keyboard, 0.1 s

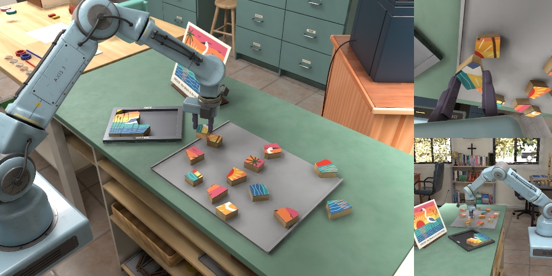R 1 669 972, -3 100 1, 95 3 -30, 37. Base. Camera 754, 0 59 81, 100 1 0

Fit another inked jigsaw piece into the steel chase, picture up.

> a17 w11 q8 x9
